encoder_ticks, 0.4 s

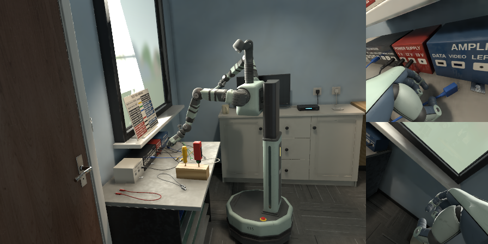R joints 166 30 -27 107 -16 -25 -36, 479 -383 300, -3 17 -98, 99 17 0, 9, tips 14 24 91, 15 55 92, 5 36 62, -8 34 55. L joints 102 1 7 83 31 22 75, 618 265 30, 46 -20 -86, -41 -91 0, 10, tips 15 -24 90, 14 -55 91, 5 -37 62, -8 -34 56. Torso joints 734. Base. Camera -473 1966 739, 48 -84 -25, -88 -47 -8
3932,2391,1740,3265,1866,1766,1638,9,14,24,91,15,55,92,5,36,62,-8,34,55,3204,2061,2131,2991,2399,2302,2900,10,15,-24,90,14,-55,91,5,-37,62,-8,-34,56,734,0,0,2048

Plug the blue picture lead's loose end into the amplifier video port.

3931,2391,1740,3264,1866,1766,1638,9,14,24,90,15,55,92,5,36,63,-9,34,55,3204,2064,2128,2988,2395,2301,2896,9,15,-24,90,14,-55,91,5,-37,63,-8,-34,56,734,0,0,2048
